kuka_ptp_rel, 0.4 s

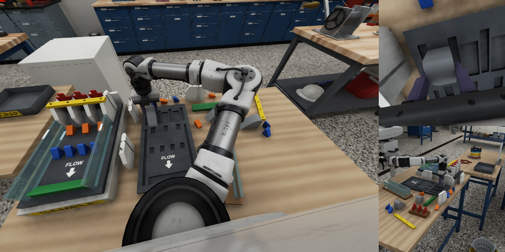R joints 43 106 -90 105 -75 87 63, 717 92 64, 0 -1 -100, -1 -100 1, 44. Torso joints 523. Base. Head -10 52. Camera 244 -14 508, 61 -11 -78, -18 -98 0

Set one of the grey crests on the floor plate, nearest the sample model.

PTP_REL {A1 0.05, A2 0.05, A3 0.11, A4 0.00, A5 0.10, A6 0.04, A7 -0.04}
GRIP(58.7)
